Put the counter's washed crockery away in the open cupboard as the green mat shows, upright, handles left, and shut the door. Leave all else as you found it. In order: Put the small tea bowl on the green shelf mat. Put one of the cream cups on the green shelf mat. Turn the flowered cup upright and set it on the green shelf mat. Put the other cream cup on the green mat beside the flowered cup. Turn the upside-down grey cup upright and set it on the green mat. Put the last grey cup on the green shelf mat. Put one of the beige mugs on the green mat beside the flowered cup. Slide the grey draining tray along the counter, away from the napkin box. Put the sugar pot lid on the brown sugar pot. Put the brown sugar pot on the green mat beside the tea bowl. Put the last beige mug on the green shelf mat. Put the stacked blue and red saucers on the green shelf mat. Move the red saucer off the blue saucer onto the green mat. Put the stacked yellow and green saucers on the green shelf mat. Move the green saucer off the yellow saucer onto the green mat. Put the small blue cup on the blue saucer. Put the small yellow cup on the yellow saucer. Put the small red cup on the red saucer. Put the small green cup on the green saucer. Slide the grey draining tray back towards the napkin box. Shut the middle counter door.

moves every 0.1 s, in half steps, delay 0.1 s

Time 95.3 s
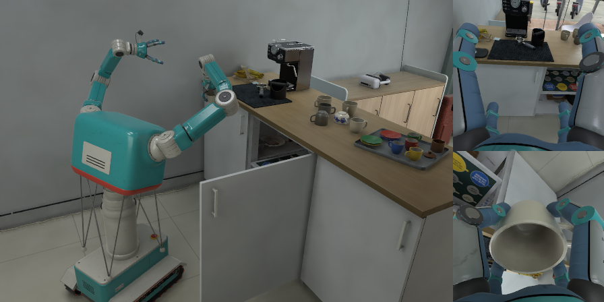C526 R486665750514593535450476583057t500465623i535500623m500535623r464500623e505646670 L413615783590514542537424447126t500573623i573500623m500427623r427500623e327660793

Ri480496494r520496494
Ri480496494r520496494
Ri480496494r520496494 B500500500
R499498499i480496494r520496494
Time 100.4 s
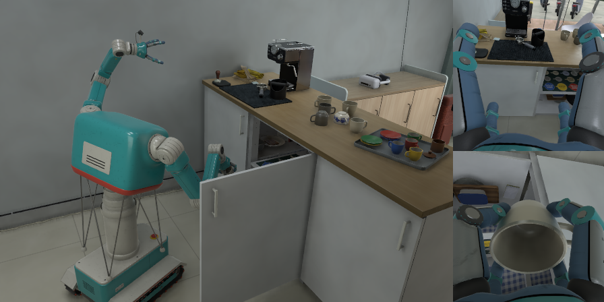C526 R510769737532582547500450587057t500465623i535500623m500535623r464500623e478760650 L413615783590514542537424446126t500573623i573500623m500427623r427500623e327660793

Ri480496494r520496494 B522500495
Ri480496494r520496494 B530500494
Ri480496494r520496494 B537499494
Ri480496494r520496494 B544499494
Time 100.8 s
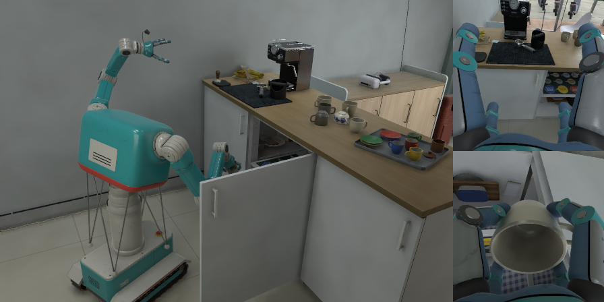C526 R518769743533582547502450587057t500465623i535500623m500535623r464500623e483760656 L422615791591514540536424446126t500573623i573500623m500427623r427500623e335659802

Ri480496494r520496494 B550498494
Ri480496494r520496494 B555498493
Ri480496494r520496494 B560498494
Ri480496494r520496494 B565498495
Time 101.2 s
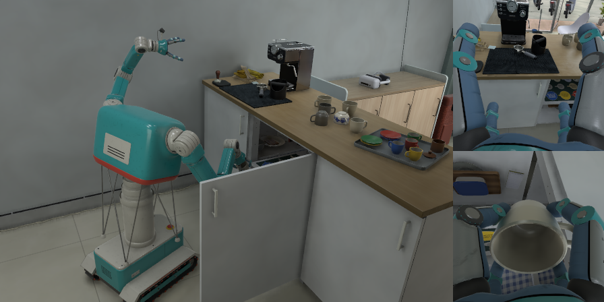C526 R534769755535582545505450586057t500465623i535500623m500535623r464500623e494761668 L441615807592514536533424444126t500573623i573500623m500427623r427500623e353660820

Ri480496494r520496494 B568497494
Ri480496494r520496494 B570497496
Ri480496494r520496493 B572497499
Ri480496494r520496493 B572498501
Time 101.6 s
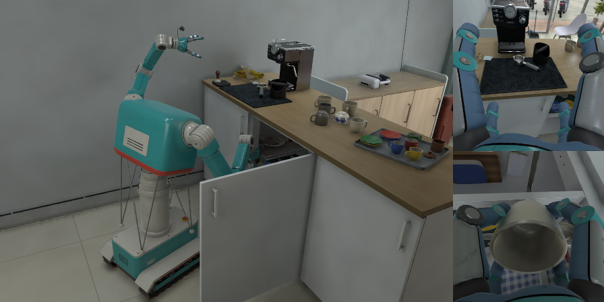C526 R556770770538582543510450586057t500465623i535500623m500535623r464500623e512760685 L467615827594514531530424442126t500573623i573500623m500427623r427500623e379659845

Rt500515495i480496494r520496494 B571498501
Ri480496494r520496494 B569498500
Ri480496494r520496494 B567498500
Rt500514496i480496494r520496494 B563498501
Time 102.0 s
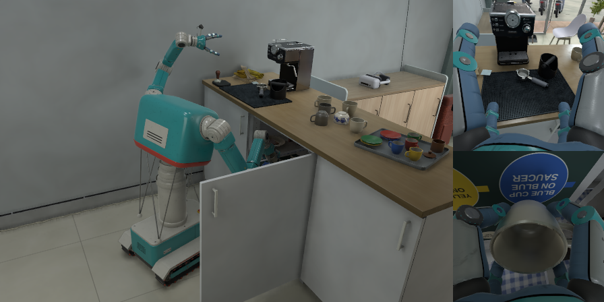C526 R580769787539582541514450585057t500465623i535500623m500535623r464500623e532760704 L492615848595514527528424441126t500573623i573500623m500427623r427500623e406659869

Ri480496494r520496494 B559498502
Ri480496494r520496494 B555498503
Ri480496494r520496494 B548498503
Ri480496494r520496494 B542498505
